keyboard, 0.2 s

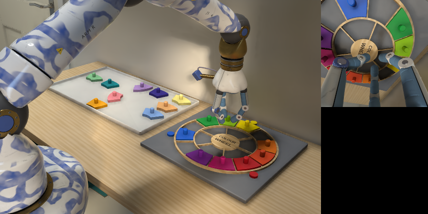R 198 461 880, 3 100 3, 76 -5 64, 21, tips 0 -19 146, 16 10 147, -16 9 146. Base. Camera 543, 1 44 90, 100 -3 0

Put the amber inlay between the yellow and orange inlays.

> a50 w25 i1 x1
